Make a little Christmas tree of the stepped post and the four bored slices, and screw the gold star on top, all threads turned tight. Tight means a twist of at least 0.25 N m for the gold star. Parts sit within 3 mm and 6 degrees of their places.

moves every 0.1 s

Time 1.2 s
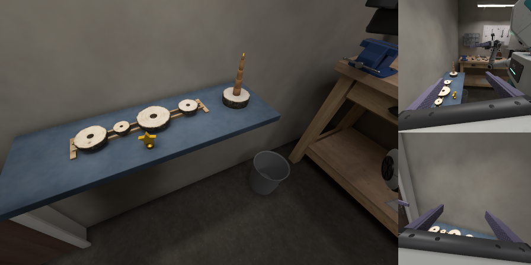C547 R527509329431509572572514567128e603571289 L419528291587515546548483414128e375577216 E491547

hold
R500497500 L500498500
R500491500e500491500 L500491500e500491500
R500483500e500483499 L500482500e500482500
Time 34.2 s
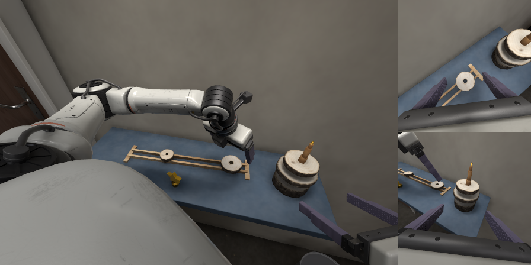C540 R584607305486553584599500516128e582603181 L533610352531589533573500432110e438556344 E549540

L500506502e502498501
hold
hold
hold
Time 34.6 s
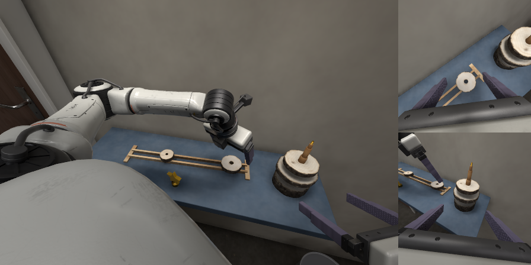C540 R584607305486553584599500516128e582603181 L533612352530590533574500432110e439555344 E549540

L501506500500500500475
L501513500
L500519500
L500522500
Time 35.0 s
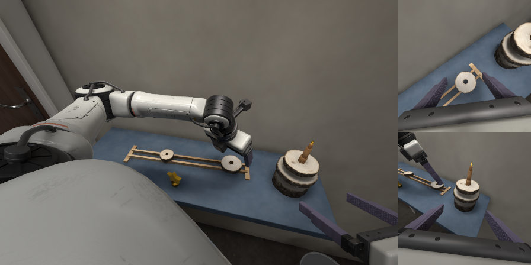C540 R584607305486553584599500516128e582603181 L533617352530590533574500432096e439557344 E549540

L500520500
L500516500
L500511500
L500509500
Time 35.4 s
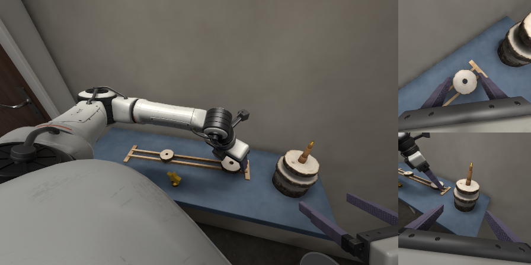C540 R584607305486553584599500516128e582603181 L533624352530590533574500432085e439559343 E549540

L500505500
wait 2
L500500500500500500460
L500500500500500500460
L500500500500500500460
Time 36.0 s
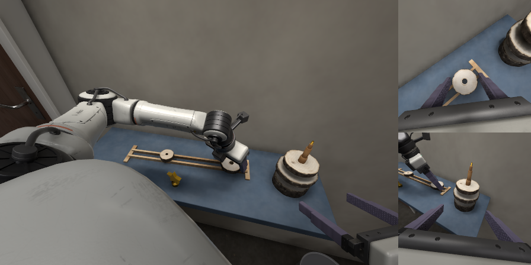C540 R584607305486553584599500516128e582603181 L533625352530590533574500432085e439560343 E549540

hold
L500500500500500500460
L500500500500500500490
L500500500500500500490
L500499500500500500490
L500497500
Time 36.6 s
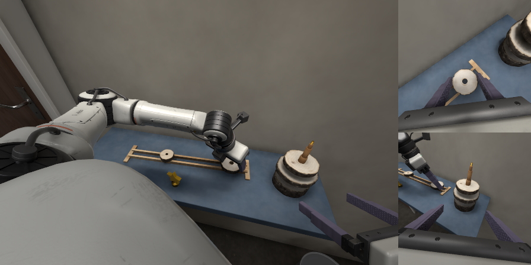C540 R584607305486553584599500516128e582603181 L533625352530590533574500432075e439560343 E549540

L500488500
L500477500
L502463500
L505452498500501500500
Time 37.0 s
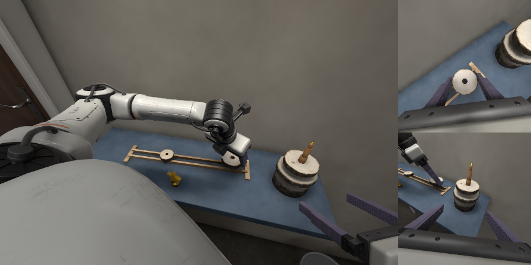C540 R584607305486553584599500516128e582603181 L533615352530590533574500432075e439557344 E549540

L510447496
L515448495500502500500
L522451493500503500500e531487507
L528454490500504500500e536484507
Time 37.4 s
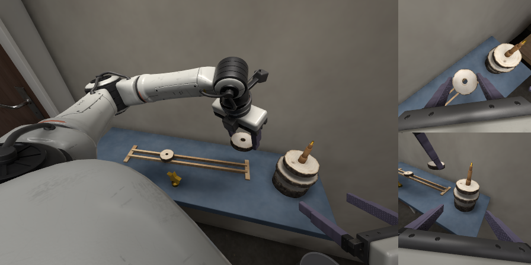C540 R584608305486553584599500516128e582603181 L540593350531590532571500430075e449552347 E549540

R500500500 L535460487500505500500
L541467486500506500500
L546473485500505500500
L548480483500504499500
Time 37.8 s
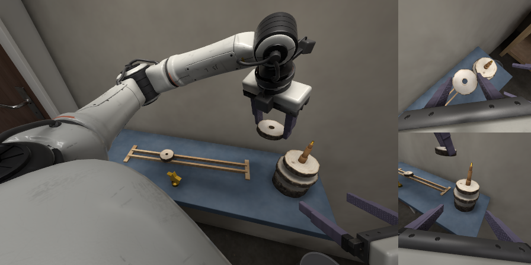C540 R584607305486553584599500516128e582603181 L557577343533590529566500425075e470546347 E549540

L548487483501503499500
L544492485501502499500
L536498488
L527503491500501499500
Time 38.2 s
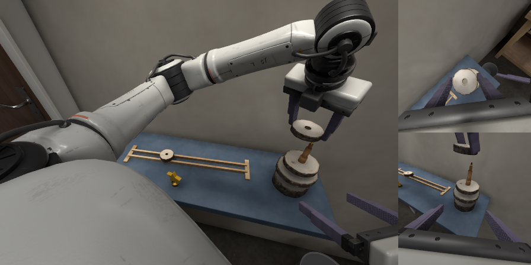C540 R583607305486553584599500516128e582603181 L576573336534590528563500423075e488542342 E549540

L516508495
L508510497
L503508499
hold
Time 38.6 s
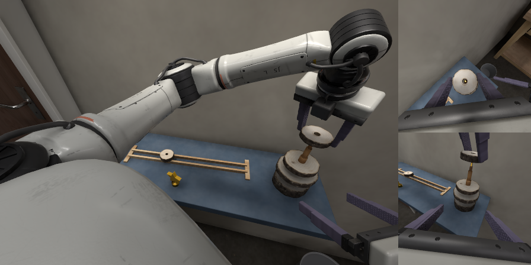C540 R584607305486553584599500516128e582603181 L581577335535590528563500422075e492544340 E549540

L500501500
hold
hold
hold
L500508500
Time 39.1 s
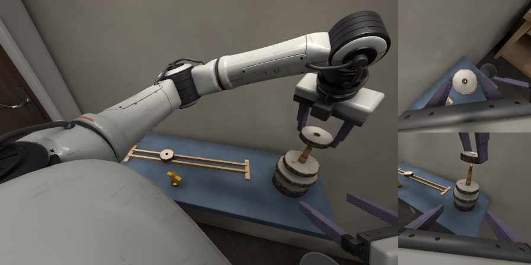C540 R584607305486553584599500516128e582603181 L581577335535590528563500422075e492544340 E549540

L500517500
L500520500
L500516500
L500512500
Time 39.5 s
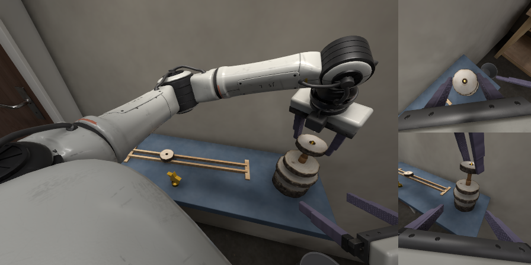C540 R584607305486553584599500516128e582603181 L581585335535590528563500422075e490547340 E549540

L499508500
hold
L500501500
hold
hold
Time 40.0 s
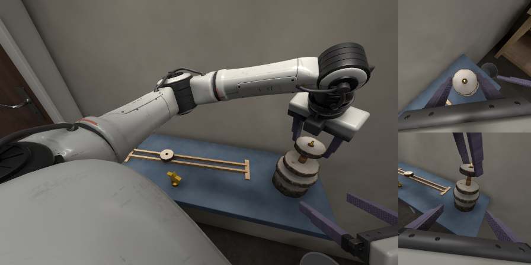C540 R584607305486553584599500516128e582603181 L581587335535590528563500422075e490549341 E549540

L500506500
L500512500
L500515500
L500514500
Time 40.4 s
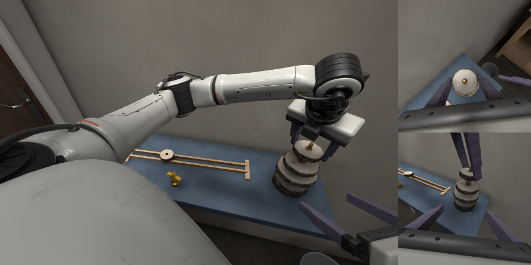C540 R584607305486553584599500516128e582603181 L581591335535590528563500422075e489551340 E549540

L500512500
L500508500
L500504500
hold
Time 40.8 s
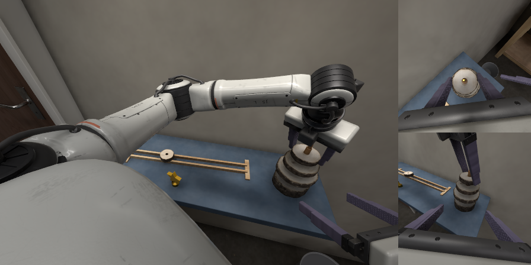C540 R584607305486553584599500516128e582603181 L581594335535589528563500422075e489553341 E549540

hold
L500502500500500500513
hold
hold
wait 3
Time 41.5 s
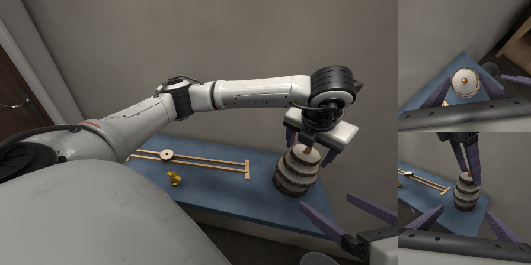C540 R584607305486553584599500516128e582603181 L581595335535589528563500422088e489553341 E549540

hold
L499499499
L497493498
L494484495
L491479494
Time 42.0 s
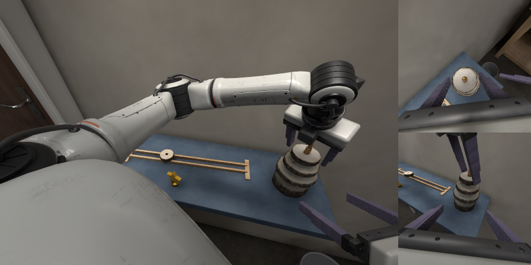C540 R584607305486553584599500516128e582603181 L579592334535589528563500422088e488551341 E549540

L487477494500499500500
L483482497499498500500
L478490501499496501500
L471499506500494501500
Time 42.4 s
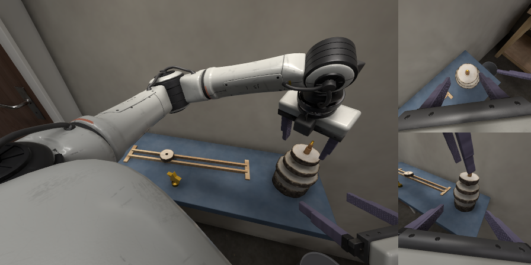C540 R584607305486553584599500516128e582603181 L572584332534590529565500424088e485548343 E549540

L462505511500492501500
L453509515499491501500
L449511516499490500500
L447512516499489501500
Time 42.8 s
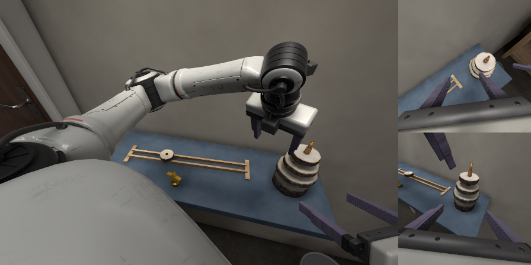C540 R584607305486553584599500517128e582603181 L553587339530590532575499434088e468551347 E549540

L447511516499489501500
L447511517499489501500
L447512517499489501500
L447511516499489501500
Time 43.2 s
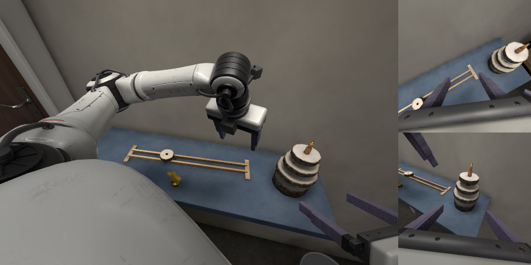C540 R584607305486553584599500517128e582603181 L529592346524590536585499447088e445551346 E549540

L447511516499489501500
L447511516499489501500
L447511516499489501500
L447511516499489501500
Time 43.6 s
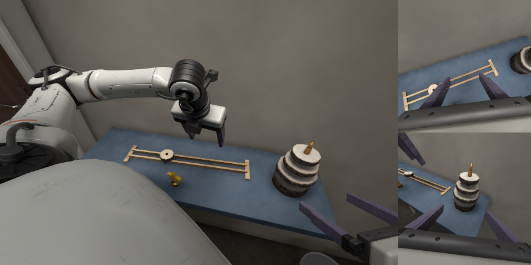C540 R584607305486553584599500517128e582603181 L506597353517591538593499462088e420545338 E549540

L446511516499489501500
L447511516499489501500
L449512515499490501500
L456515513500491501500e476481472
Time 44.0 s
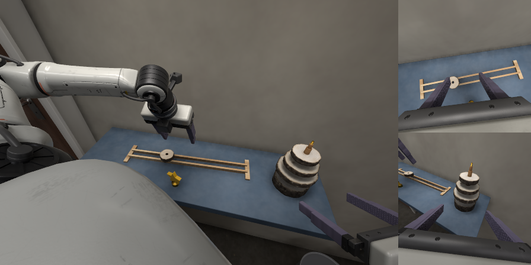C540 R584607305486553584599500517128e582603181 L483602361510592539597499478088e402533324 E549540

L466518510500493501500e486489481
L478519507500495501500e492494490
L488518504
L496512502500499500500
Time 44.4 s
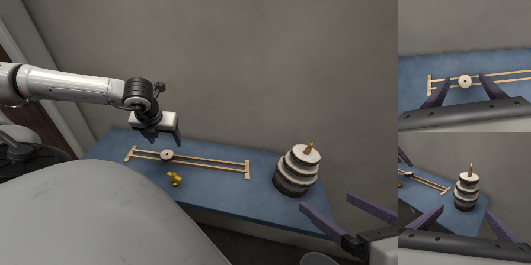C540 R584607305486553584599500516128e582603181 L472610364506592539599500485088e398530318 E549540

L499505501
hold
hold
L500507500500500500475
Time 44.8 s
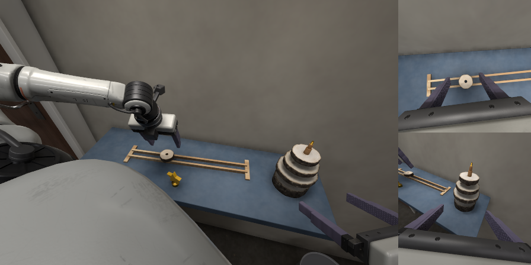C540 R584607305486553584599500516128e582603181 L471612364506592539599500486088e398530318 E549540

L500514500
L501519500
L500521500
L500519500
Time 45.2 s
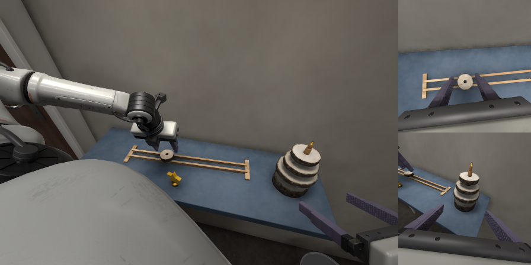C540 R584607305486553584599500516128e582603181 L472619364506592539599500486063e399531321 E549540

L500515500
L500512500
L500509500
L500505500
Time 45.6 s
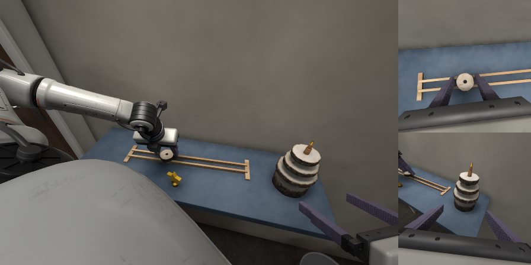C540 R584607305486553584599500516128e582603181 L472625364506592539599500486063e401532322 E549540

hold
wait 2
L500500500500500500460
L500500500500500500460
L500500500500500500460
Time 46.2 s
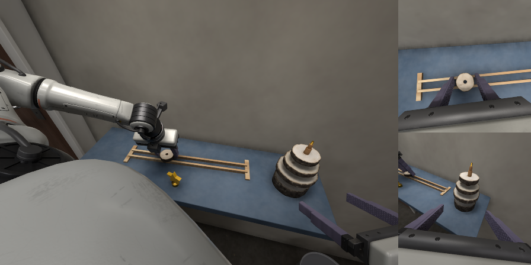C540 R584607305486553584599500516128e582603181 L471626364506592539599500486058e401532322 E549540

L500500500500500500460
L500500500500500500490
L500500500500500500490
L500499500500500500490
hold
L501493500
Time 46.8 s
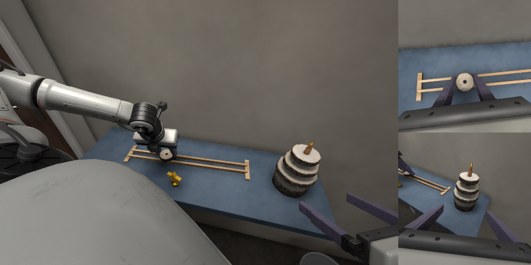C540 R584607305486553584599500516128e582603181 L471625364506592539599500486052e401532322 E549540

L501484500
L504476499500501500500
L508472498500502500500
L516473496500503500500
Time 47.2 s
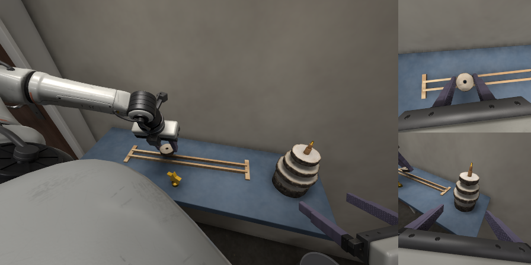C540 R584607305486553584599500516128e582603181 L473616364507592539599500484052e399531321 E549540

L525478494500505500500
L534481492500508500500
L542481490500509500500
L547480488500510500500
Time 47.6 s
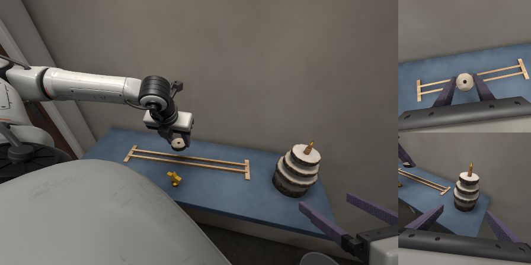C540 R584607305486553584599500516128e582603181 L488606360511592538596500474052e406537328 E549540

L549480488500511500500
L549481488500511500500
L550481487500511500500e546517526
L550480488500511500500
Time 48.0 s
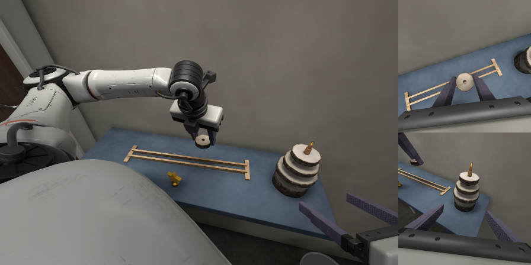C540 R584607305486553584599500516128e582603181 L509598354517592536591500458052e424546340 E549540

L549480488500511500500
L549481487500510499500
L549481487500510499500
L549480487500511499500
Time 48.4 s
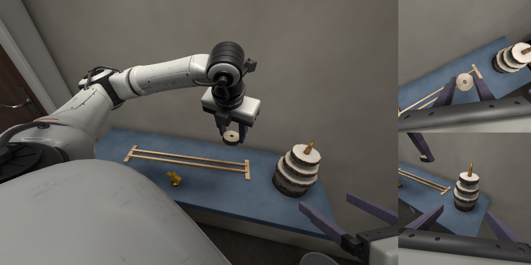C540 R584607305486553584599500516128e582603181 L531589348522592532583500444052e447549347 E549540

L549480487501511499500
L549480488501511499500
L549481488500511500500
L549482487500510500500
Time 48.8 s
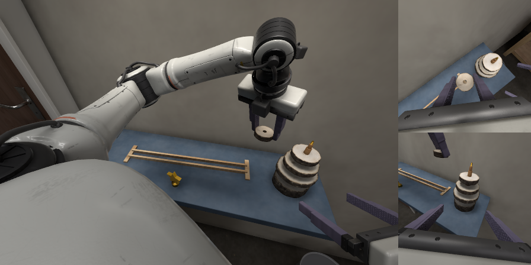C540 R584607305486553584599500516128e582603181 L553580343527592528572500431052e469547347 E549540

L549483487500509499500
L546485488500508499500
L542490489500506499500
L534496491
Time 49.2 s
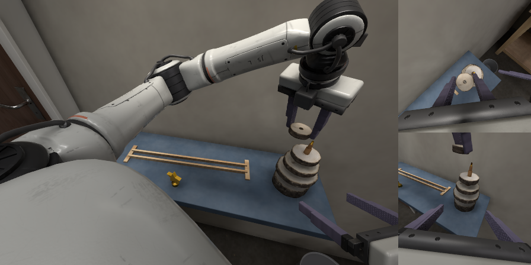C540 R584607305486553584599500516128e582603181 L573574337530592525563500423052e488543342 E549540

L525500494501501499500
L516504496
L508509498
L503510500
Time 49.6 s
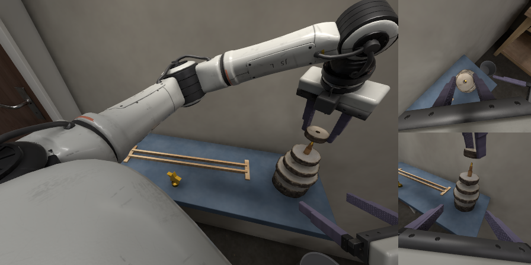C540 R583607305486553584599500516128e582603181 L581576335531592525563500422052e494542339 E549540

L501506500
L500502500
hold
L500500500
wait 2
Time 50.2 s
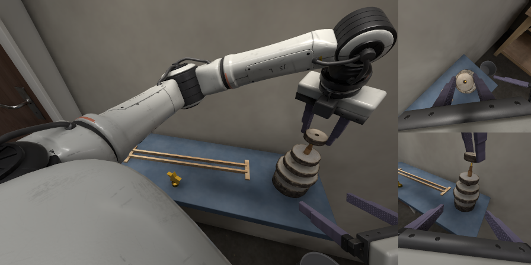C540 R584607305486553584599500516128e582603181 L581577335531592525563500422052e494543339 E549540

L500508500
L500515500
L500514500
L500509500
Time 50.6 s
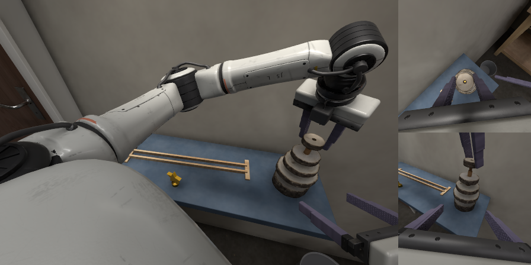C540 R584607305486553584599500516128e582603181 L581582335531592525563500422052e493546339 E549540

L500504500
hold
hold
L500504500
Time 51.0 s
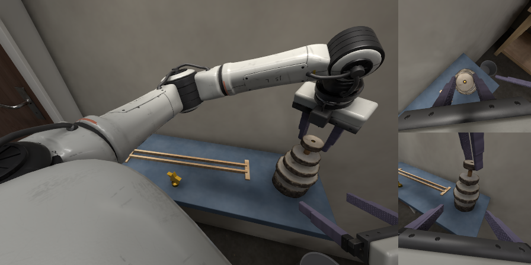C540 R584607305486553584599500516128e582603181 L581583335531592525563500422052e493546339 E549540

L500508500
L500508500
L500506500
hold
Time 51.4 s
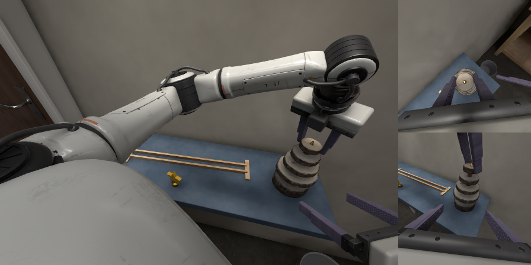C540 R584607305486553584599500516128e582603181 L581586335531592525563500422052e492548340 E549540

hold
hold
L500502500500500500511
hold
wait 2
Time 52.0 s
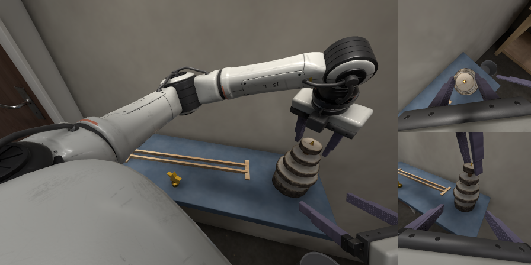C540 R584607305486553584599500516128e582603181 L581586335531592525563500422063e492548340 E549540

hold
L500499500
L498493499
L495484496
L491479494500499500500
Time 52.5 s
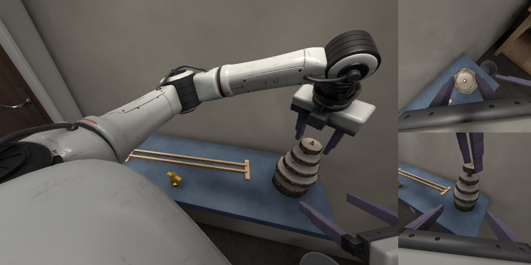C540 R584607305486553584599500516128e582603181 L580583334531592525563500422063e492546340 E549540

L487478493499498500500
L483482495498495500500e493487504
L479490497497491500500e488485506
L475499499497487500500e484488507
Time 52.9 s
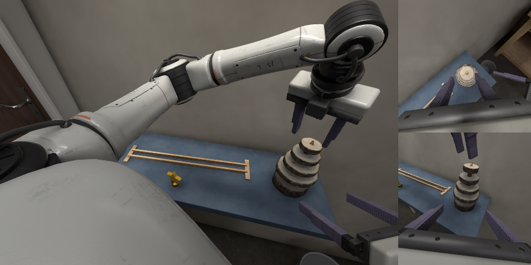C540 R584607305486553584599500516128e582603181 L573575332530592526569498428063e488541342 E549540

Re499499499 L471506500496484500500e479489508
L468509501495482500500e476491508
L468510501495482500500e476493507
L468510501495482500500e479496505
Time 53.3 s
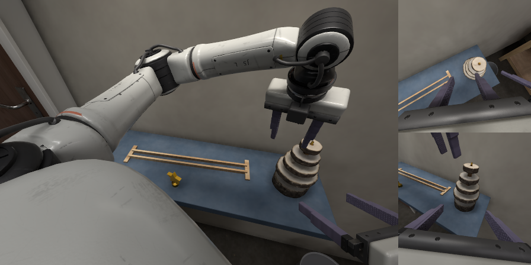C540 R584608305486553584599500516128e582603181 L559579332524593527585493448063e478537345 E549540

L468510501495482501500
L468509501495482501500e480501504
L468509501495482500500e475496504
L468510501495482500500e475497503
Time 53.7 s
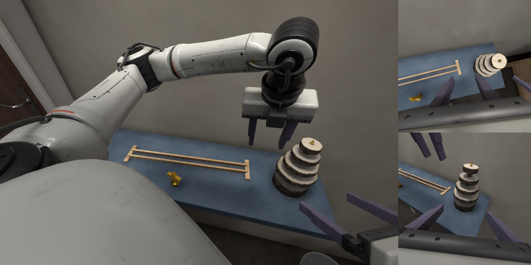C540 R584607305486553584599500516128e582603181 L545583333516595525596490474063e468537347 E549540

L468510500495482500500
L469510500495482500500
L469509500495482500500
L468509500495482500500
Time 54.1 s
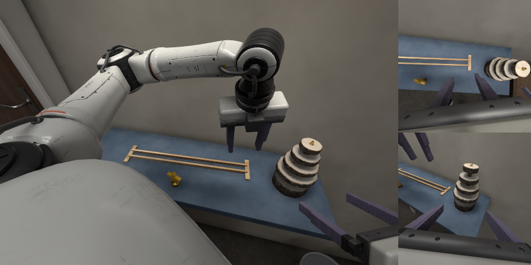C540 R584608305486553584599500517128e582603181 L531587333511597522599489502063e457539348 E549540

L468509501495482501500
L468509501495482501500
L469509500496482500500
L469510500496483500500
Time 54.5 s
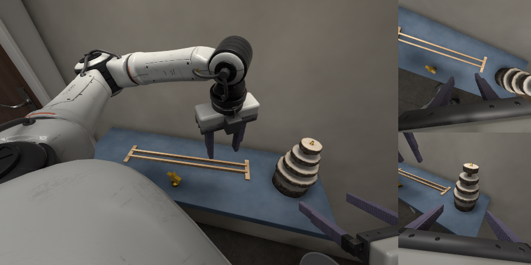C540 R584607305486553584599500517128e582603181 L517591333505598517595490530063e444540347 E549540

L468509500495483500500
R500503503 L469509500495482500500
R499509508 L469509499495482500500
R498514513 L469510500495482500500
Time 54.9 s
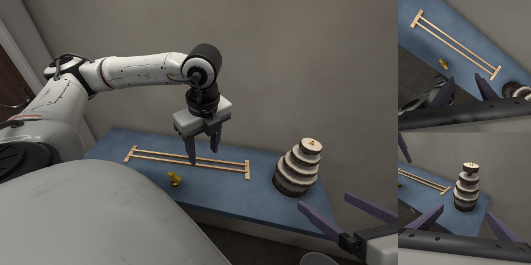C540 R583609307486553584599500517128e582603182 L503595333502599511583492555063e430541343 E549540

R498517515 L469510500495482500500
R497517516 L469510500495482500500
R497518515 L470511500496482500500
R498517515 L472515499496484500500
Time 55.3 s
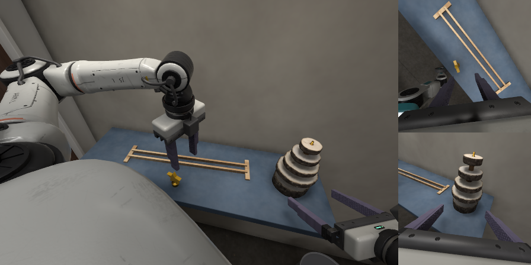C540 R582617314486553584599500517128e579605187 L490600334500600504564496577063e415540335 E549540

R498517515 L476518499496487500500
R498516514 L483518500497490500500
R499513511 L490517501499494500500
R499508507 L496513500
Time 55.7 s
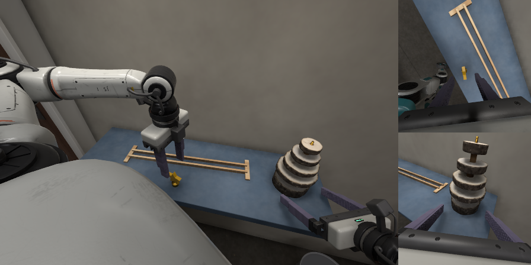C540 R582624320486553584599500517128e577605191 L482608334500600500551500586063e407539329 E549540

R500503503 L499506500
R500500501
hold
hold
R499501507 L500508500500501500473
